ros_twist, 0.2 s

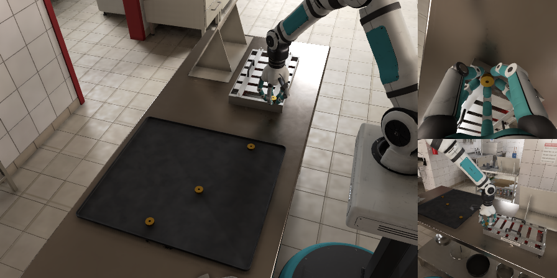R 467 -348 62, 0 0 -100, 91 -41 0, 32, tips 0 -24 146, 22 -7 147, 14 19 147, -14 19 147, -22 -7 147. Base. Camera 273 784 933, 28 -67 -69, -94 -35 -4

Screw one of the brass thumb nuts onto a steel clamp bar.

twist: {linear: {x: 0.002, y: 0.000, z: 0.001}, angular: {x: -0.02, y: -0.03, z: 1.98}}
gripper: {position: 0.032}
thumb: {thumb_x: 0.000, thumb_y: 0.000, thumb_z: 0.000}
index: {index_x: 0.000, index_y: 0.000, index_z: 0.000}
middle: {middle_x: 0.000, middle_y: 0.000, middle_z: 0.000}
ring: {ring_x: 0.000, ring_y: 0.000, ring_z: 0.000}
little: {little_x: 0.000, little_y: 0.000, little_z: 0.000}
cmd_vel: {linear: {x: 0.000, y: 0.000}, angular: {z: 0.00}}
